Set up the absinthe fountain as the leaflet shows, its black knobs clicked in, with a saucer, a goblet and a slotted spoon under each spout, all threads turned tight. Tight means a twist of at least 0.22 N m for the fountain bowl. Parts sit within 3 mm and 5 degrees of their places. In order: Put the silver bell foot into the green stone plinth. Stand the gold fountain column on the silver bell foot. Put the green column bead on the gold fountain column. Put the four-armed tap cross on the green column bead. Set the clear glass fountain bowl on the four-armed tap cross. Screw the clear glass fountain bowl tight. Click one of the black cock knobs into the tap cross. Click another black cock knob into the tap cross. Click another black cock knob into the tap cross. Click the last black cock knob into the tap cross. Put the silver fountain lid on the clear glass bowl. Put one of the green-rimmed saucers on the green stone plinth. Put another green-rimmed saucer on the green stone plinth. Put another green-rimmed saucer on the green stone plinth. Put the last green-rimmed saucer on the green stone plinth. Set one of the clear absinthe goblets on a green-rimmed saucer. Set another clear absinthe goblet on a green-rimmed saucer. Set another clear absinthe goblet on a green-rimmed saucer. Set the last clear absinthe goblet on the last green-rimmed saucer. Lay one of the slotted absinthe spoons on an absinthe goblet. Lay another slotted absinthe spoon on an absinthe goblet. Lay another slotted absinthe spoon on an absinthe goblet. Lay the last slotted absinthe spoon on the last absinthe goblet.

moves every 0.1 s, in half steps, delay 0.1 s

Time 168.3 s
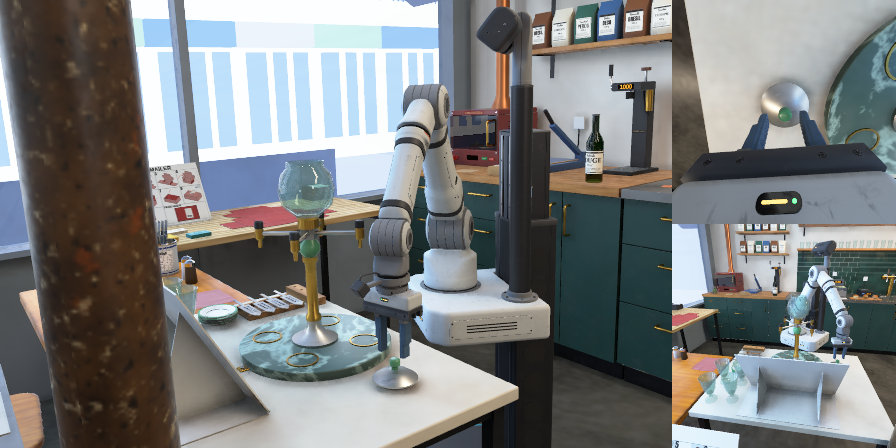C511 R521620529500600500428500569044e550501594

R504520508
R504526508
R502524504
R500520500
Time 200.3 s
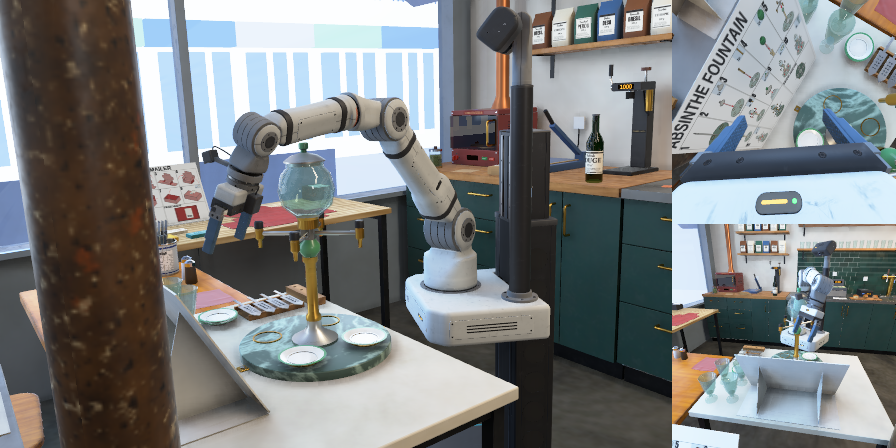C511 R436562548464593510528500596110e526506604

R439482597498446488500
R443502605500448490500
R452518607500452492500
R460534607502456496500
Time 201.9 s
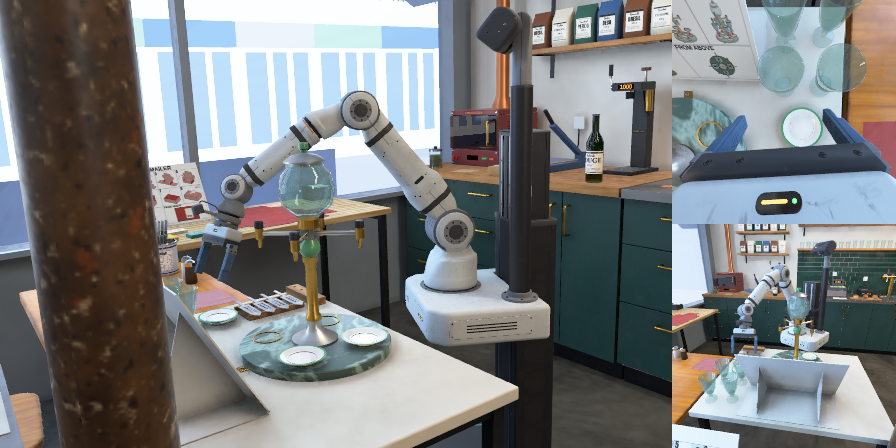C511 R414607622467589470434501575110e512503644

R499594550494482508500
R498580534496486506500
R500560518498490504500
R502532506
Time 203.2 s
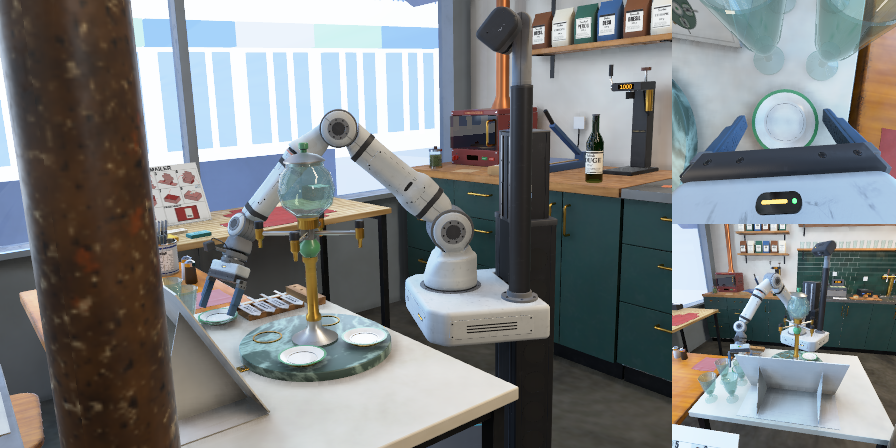C511 R414630630466587463426500567110e501514649

R500508500
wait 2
R500500500500500500460
R500500500500500500460
R500500500500500500460
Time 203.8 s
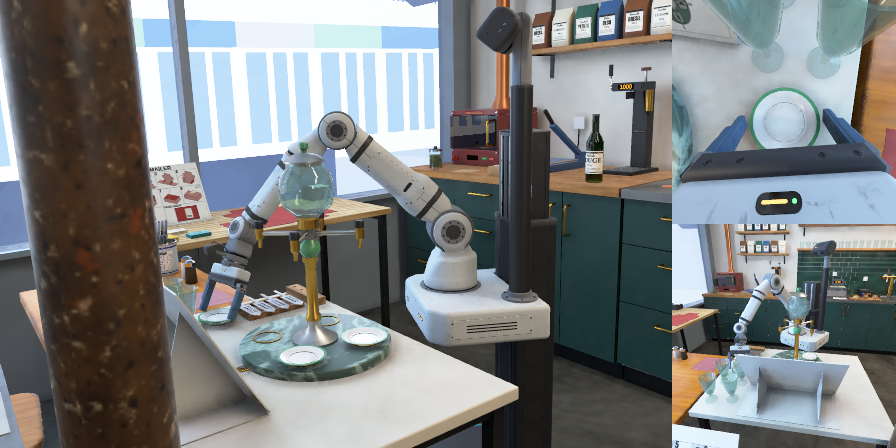C511 R414631630466587463426500567109e500514649

R500498500500500500460
R500498500500500500490
R500498500500500500490
R500498500500500500490
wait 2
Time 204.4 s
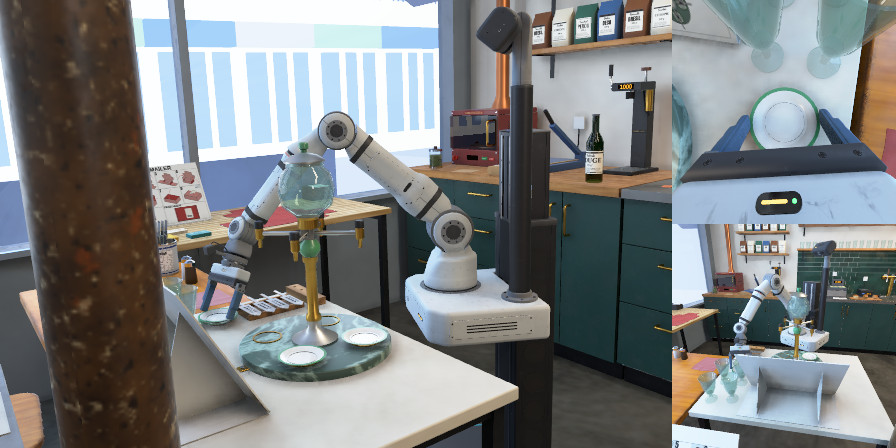C511 R414631630466587463426500567099e500514649

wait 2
R502482500
R504462500500496500500
R520440494500488500500
R540436487500476500500
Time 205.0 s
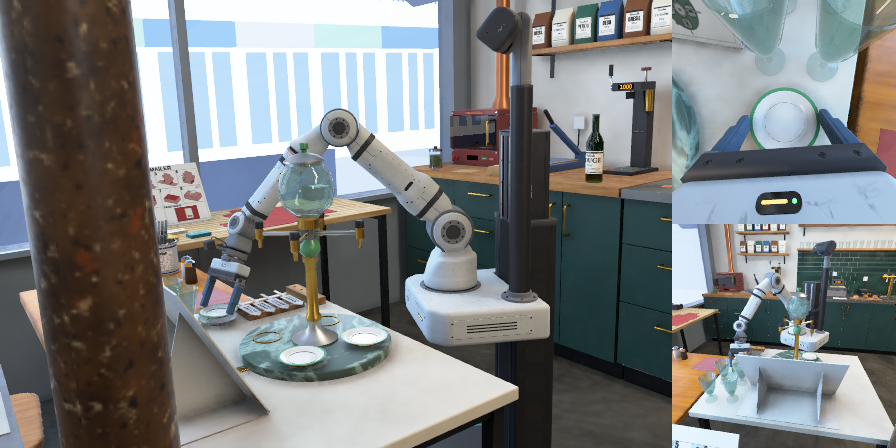C511 R415625630468587462424500565099e503511649

R576444475500464500500
R606460464500454500500
R623474458500452498500
R627482456500454498500
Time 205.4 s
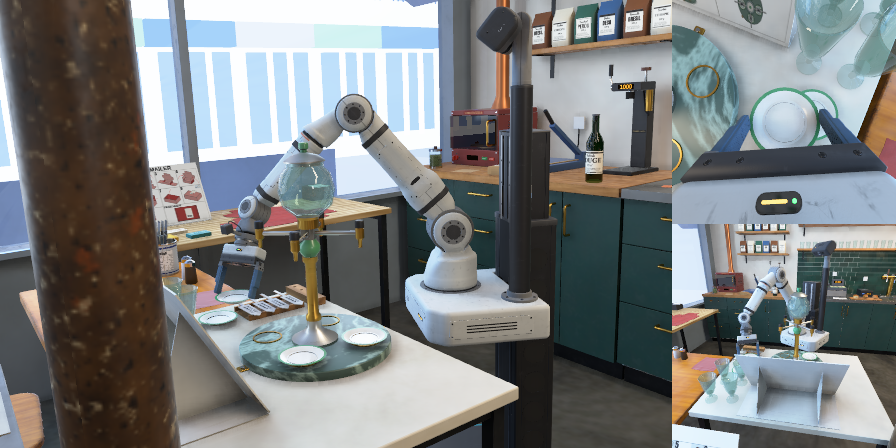C511 R433616623479587455409500541099e515501648

R629488456500456498500
R631492458500458500500
R629494458500460500500
R629494458500462498500
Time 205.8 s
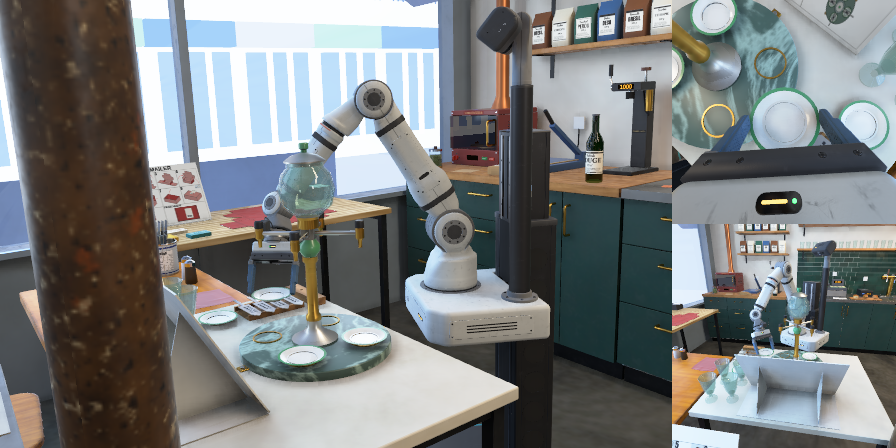C511 R459614615492587451401499514099e527494646

R625494460500466498500
R618494464500472498500
R596496471498480498500
R570498479498486498500
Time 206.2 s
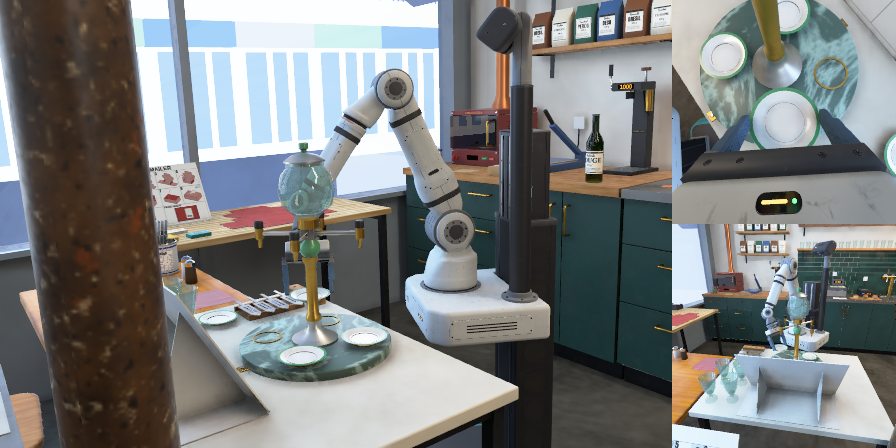C511 R482613608503587450400500494099e539489643

R538500489
R514498496500498500500
hold
hold
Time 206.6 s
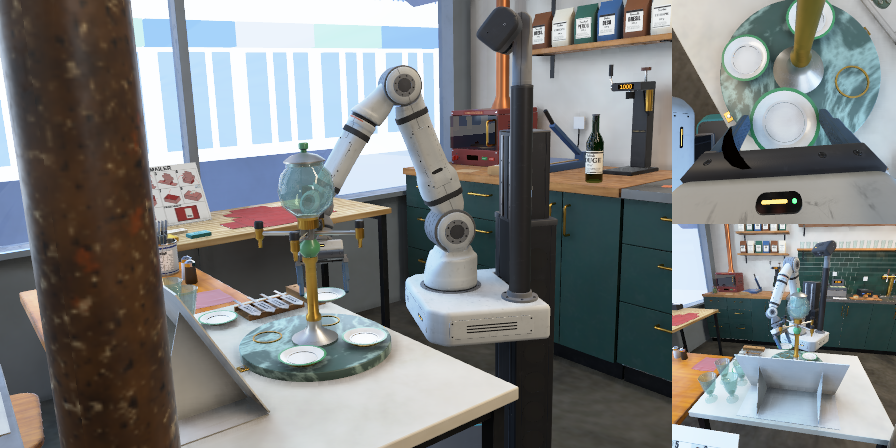C511 R487613606505587450400500491099e541488643

hold
R500520502
R500540504
R500558504
R500558502
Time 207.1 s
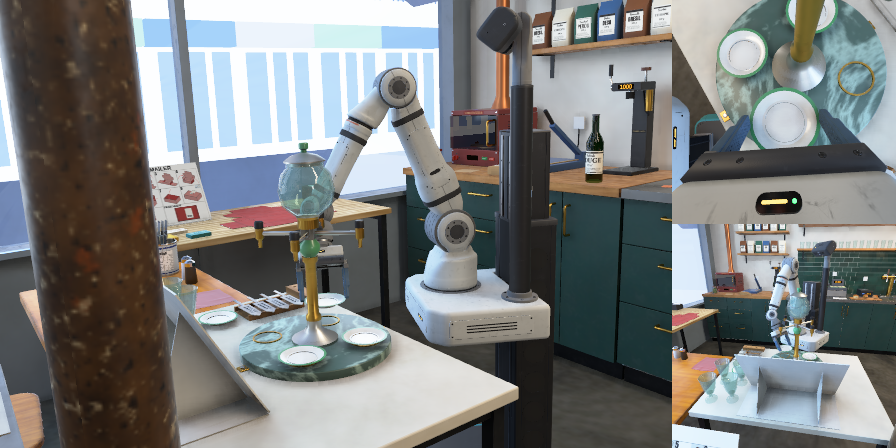C511 R486619607505587450400500491099e535490642

R502548500
R500534500
R500520500
R500514500
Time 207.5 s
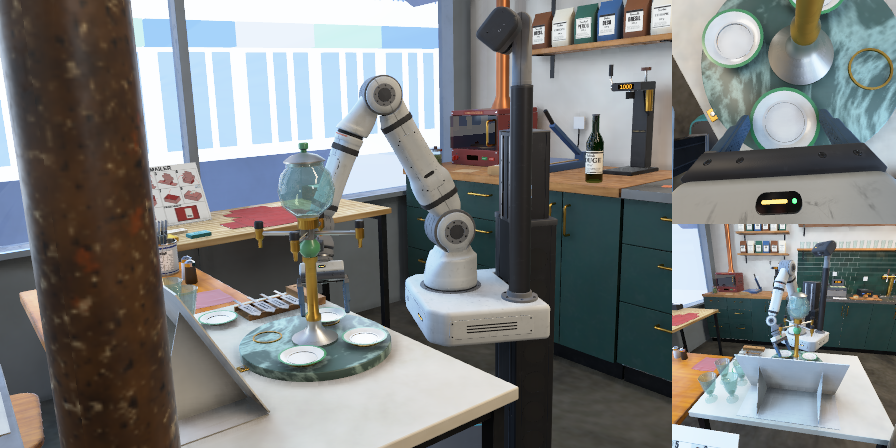C511 R487627607505587450400500491099e528494641

R500506500
hold
hold
R500500500
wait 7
R500500500500500500511
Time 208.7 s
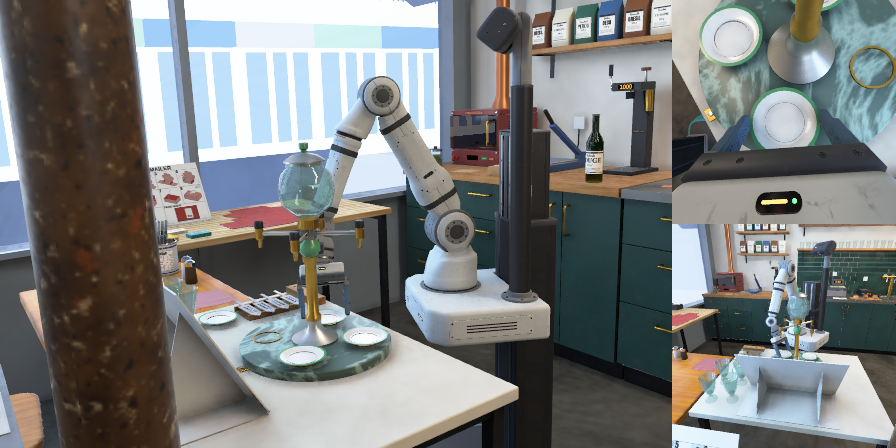C511 R487628607504587450400500491099e528494641

hold
hold
hold
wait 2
R500478500
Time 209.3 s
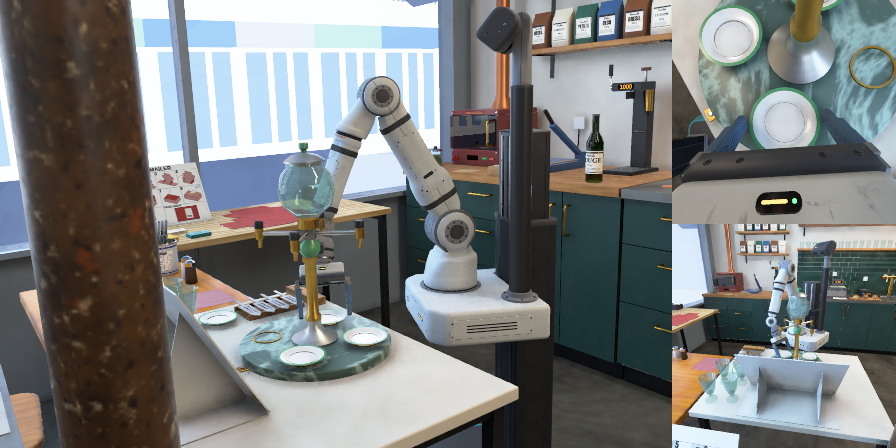C511 R487628607504587450400500491110e527494641

R498458502
R478440508500506500500
R454440515500512500500
R422448523500516500500
